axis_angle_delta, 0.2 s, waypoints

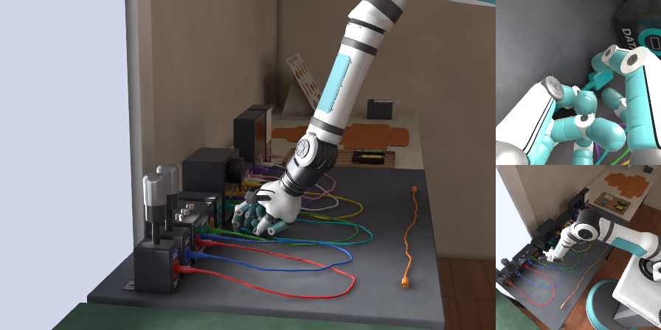R 704 114 0, 56 -20 -80, -9 -98 19, 27, tips 0 11 128, 35 -11 147, 21 29 146, 14 -9 107, 21 8 83. Base. Camera 407 1730 519, 18 -96 -21, -98 -19 0

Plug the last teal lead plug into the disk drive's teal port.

position: 0.0 0.0 0.0; gripper: 3.4; thumb: 0.0 1.7 -2.7; index: -1.1 0.4 0.0; middle: -0.7 -0.9 0.1; ring: -0.1 -0.8 -1.3; little: -0.1 -0.2 1.0
base: 0.0 0.0 0.0
